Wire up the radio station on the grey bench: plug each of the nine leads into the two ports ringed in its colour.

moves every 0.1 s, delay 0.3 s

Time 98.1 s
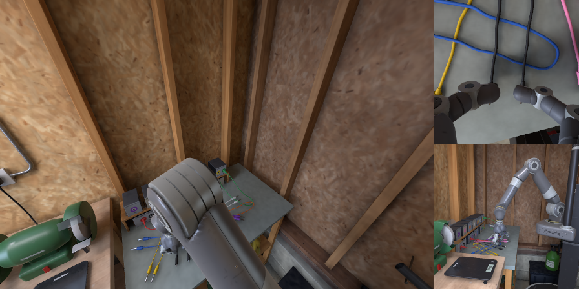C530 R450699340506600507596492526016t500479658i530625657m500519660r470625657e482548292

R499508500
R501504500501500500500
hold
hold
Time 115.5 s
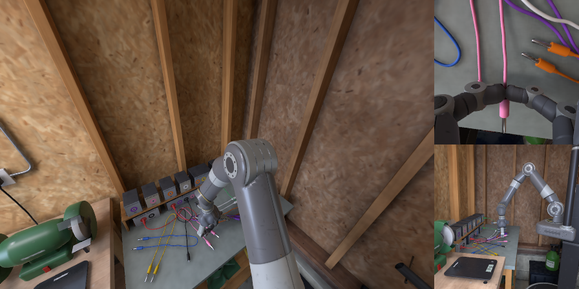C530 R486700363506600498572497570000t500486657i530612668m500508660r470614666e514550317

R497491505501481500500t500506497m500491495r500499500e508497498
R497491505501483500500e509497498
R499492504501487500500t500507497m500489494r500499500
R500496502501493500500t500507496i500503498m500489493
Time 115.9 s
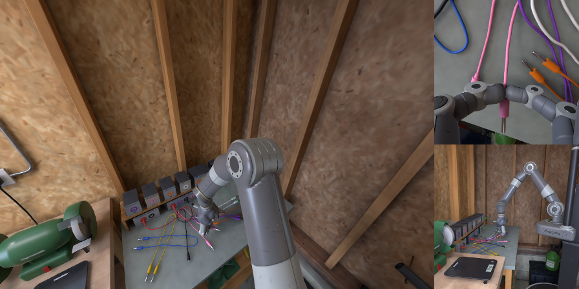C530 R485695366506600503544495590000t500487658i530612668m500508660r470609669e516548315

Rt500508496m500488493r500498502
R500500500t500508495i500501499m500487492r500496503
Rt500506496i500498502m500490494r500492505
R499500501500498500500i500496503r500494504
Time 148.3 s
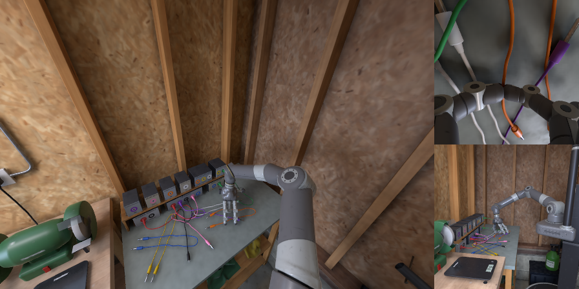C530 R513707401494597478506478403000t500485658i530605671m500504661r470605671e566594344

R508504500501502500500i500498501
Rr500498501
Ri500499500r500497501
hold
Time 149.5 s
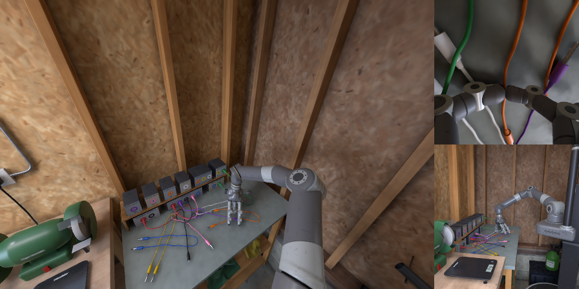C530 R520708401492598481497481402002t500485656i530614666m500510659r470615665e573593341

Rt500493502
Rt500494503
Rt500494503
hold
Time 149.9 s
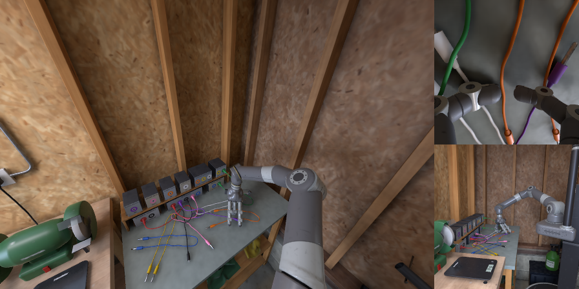C530 R521708401492598482497481402016t500480656i530625657m500519660r470624658e573593341

Rt500495503
hold
R498502501t500492503m500503500
R490502501498499500500
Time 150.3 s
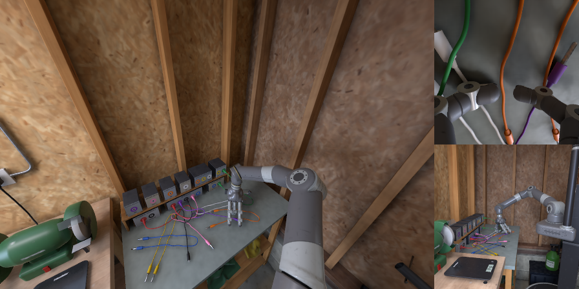C530 R521708401492598482497481402017t500479657i530625657m500519660r470624658e573593341

R483503501498498500500t500492502
R479503500497497500500
R479503499497496500500t500496502
R480504499499496500500
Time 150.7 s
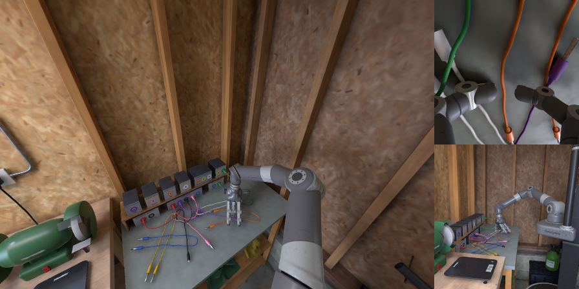C530 R518708402492598481498481402023t500475658i530625657m500521660r470624658e571593342

R480504498500497500500t500499502
R479504496501497500500
R480504497502496500500t500502500m500499500
R481504496502497501500t500506498i500498502m500493497r500499501e496503503
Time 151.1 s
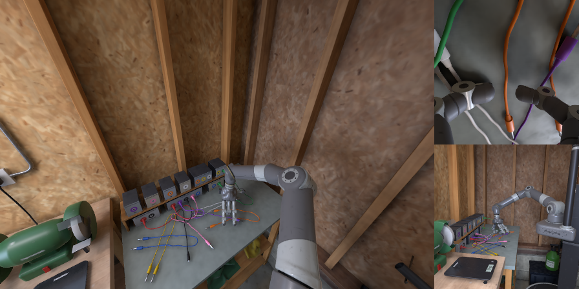C530 R511708402493598481501481402026t500472658i530625657m500522660r470624658e566594344

R482504496503497501500t500511495i500495505m500486493r500496504e498503502
R483503496503497501500t500514493i500492506m500480489r500492507
R485502496503497500500t500513495i500492507m500484492r500491507
R491501498501498500500t500498503i500502498m500509506r500501499
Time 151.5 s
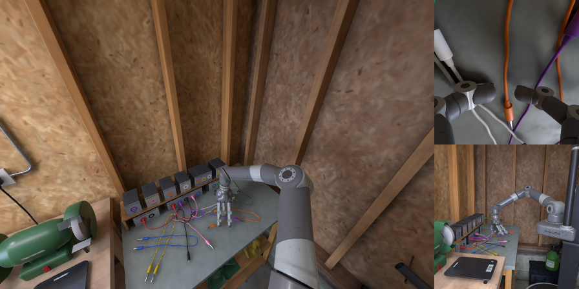C530 R503709401494599486504486401020t500475658i530624657m500518659r470623658e564593345

Rt500494505i500507494r500507493
Rt500492506i500505495
Rt500495503m500511507
Rt500498501i500505496m500510507r500503498
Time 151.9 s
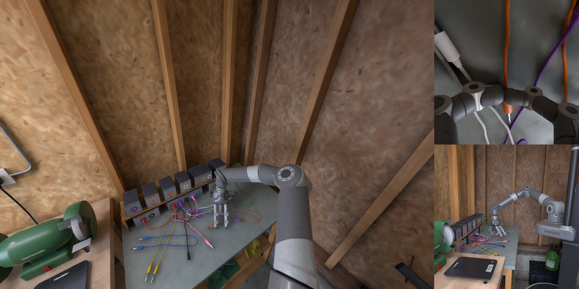C530 R499709400494599489507490401000t500484655i530619662m500508654r470617663e563592345

Rt500500499i500503497m500511507
Ri500503497m500511508
Ri500505496m500510507
Ri500503497m500509507
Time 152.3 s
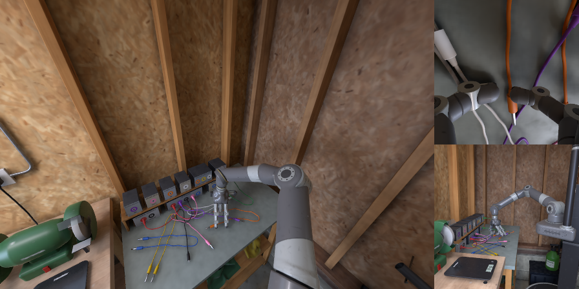C530 R499708400493599489507490401013t500478659i530620661m500515656r470625656e563592345

Ri500506494m500504503
R500501499m500497499
Ri500505496m500495498
R499501499m500495497
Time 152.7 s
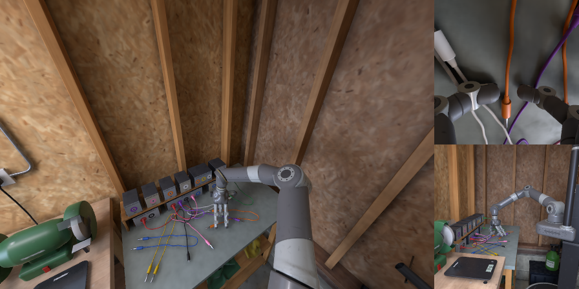C530 R499709400493599489507489401022t500479657i530620661m500524663r470625657e563592345

R495501499i500503497
R492501498t500501501i500504496
R491501498
R492501498i500503497
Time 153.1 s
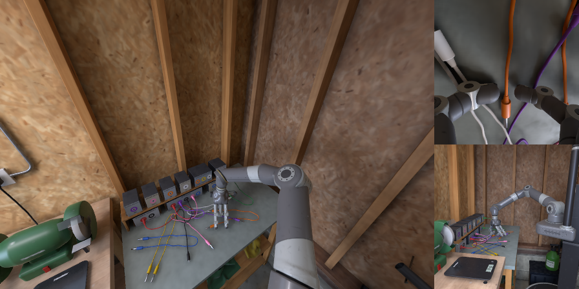C530 R498709400493599489507490401018t500479657i530621660m500520661r470625657e563592345

hold
hold
Rt500502500i500506495m500497500
Rt500504500m500495500
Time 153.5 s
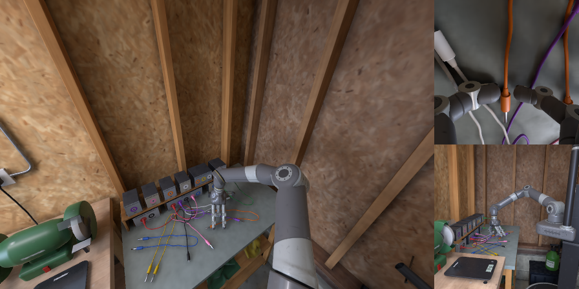C530 R495709399494599489507490401016t500480658i530620662m500519660r470625657e561592346

Rm500495500
Rt500504500m500495500
Rt500504500m500495500
Rt500504500m500495500
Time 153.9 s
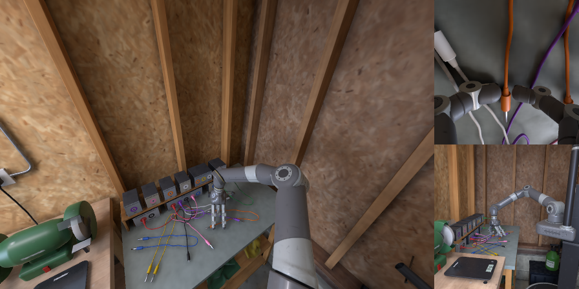C530 R495709399493599489507490401012t500481658i530623659m500516660r470625657e561592346

Rt500500499m500498499
Rt500503498i500499501m500494497r500498502
Rt500503498i500497502r500497503
Ri500496503r500496504
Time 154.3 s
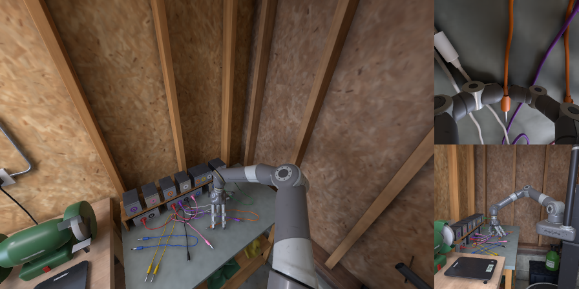C530 R495709399493599489507490401005t500484658i530624658m500512661r470625657e561592346

hold
R500494499t500503499i500495504r500497502
R499486499500501500500m500497499
R496480495500503500500t500503499i500496504m500496498
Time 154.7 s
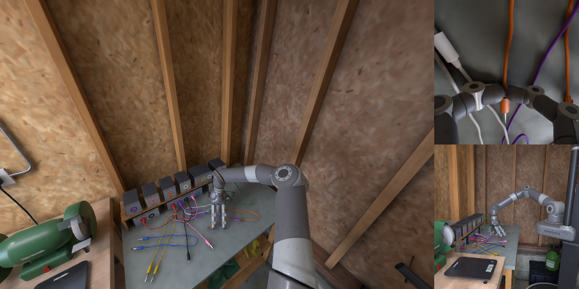C530 R495709399493599489507490401001t500485657i530620660m500509659r470622660e561592346

R493478490500505499500t500504499i500494504m500495498r500501499
R488478485500509499500t500504498i500494504m500494497r500501500
R485480481500511499500t500505498m500493497r500499500
R485482479500512499500i500494504m500492496e498484492
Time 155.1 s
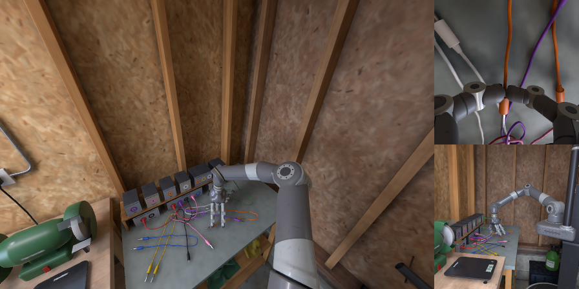C530 R494704398493599489505490401000t500485657i530617664m500509659r470615665e561589344

R484483479499512499500t500505497i500493504m500491495r500497502
R484483479499512499500t500506497i500494503m500490494r500494504
R484482480500512499500i500498501r500493504
R486484481500511499500t500507497m500489494r500496502
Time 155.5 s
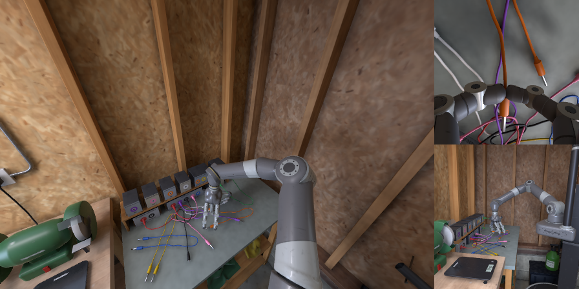C530 R488695390494599491489490401000t500486657i530610668m500508660r470613666e560580340

R488486483499509499500t500507496m500488493r500497501
R492491490499506500500t500508496m500487492r500499501
R497497497t500509495i500499501m500486492r500498501
Ri500497502m500486491r500497502
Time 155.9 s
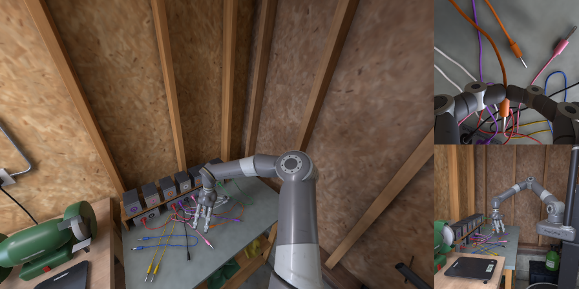C530 R481686380494600492469491405000t500487658i530606671m500508660r470606670e557572336

Rt500507497i500493504m500489494r500493504
Rt500506497m500490495r500492504
Ri500494503r500493504
R500500500i500495502m500490494r500495502
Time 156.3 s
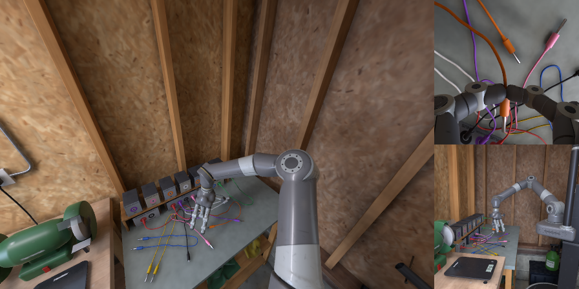C530 R479685378494599492466490407000t500487658i530605671m500508660r470605671e556570335

R494498500500503499500
R479494501500509499500
R463490503499515498500i500498501r500499500
R453488503499520498500t500507496m500488493e465502510
